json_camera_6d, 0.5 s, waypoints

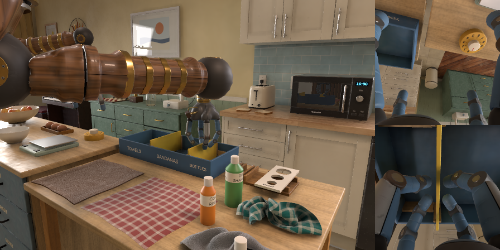R 68 80 1153, 0 98 22, -14 -22 97, 35, tips 0 -27 179, 27 0 178, 0 27 179, -27 0 178. L -412 -122 1278, 10 89 45, -92 26 -30, 195, tips 0 110 179, 110 0 179, 0 -110 179, -110 0 179. Base. Camera 437, 0 -97 -23
{"right": {"position": [0.068, 0.080, 1.153], "rotation": [-0.990, 0.035, -0.139, -0.144, -0.219, 0.965], "gripper": 0.035, "thumb": [0.000, -0.027, 0.179], "index": [0.027, 0.000, 0.178], "middle": [0.000, 0.027, 0.179], "ring": [-0.027, 0.000, 0.178]}, "left": {"position": [-0.412, -0.122, 1.278], "rotation": [0.387, 0.380, -0.840, -0.916, 0.260, -0.304], "gripper": 0.195, "thumb": [0.000, 0.110, 0.179], "index": [0.110, 0.000, 0.179], "middle": [0.000, -0.110, 0.179], "ring": [-0.110, 0.000, 0.179]}, "base": [0.000, 0.000, 0.000]}

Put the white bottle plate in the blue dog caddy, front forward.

{"right": {"position": [0.067, 0.038, 1.144], "rotation": [-0.990, 0.035, -0.139, -0.144, -0.220, 0.965], "gripper": 0.034, "thumb": [0.000, -0.027, 0.178], "index": [0.028, 0.000, 0.178], "middle": [0.000, 0.027, 0.179], "ring": [-0.027, 0.000, 0.178]}, "left": {"position": [-0.412, -0.122, 1.278], "rotation": [0.387, 0.380, -0.840, -0.916, 0.260, -0.304], "gripper": 0.195, "thumb": [0.000, 0.110, 0.179], "index": [0.110, 0.000, 0.179], "middle": [0.000, -0.110, 0.179], "ring": [-0.110, 0.000, 0.179]}, "base": [0.000, 0.000, 0.000]}
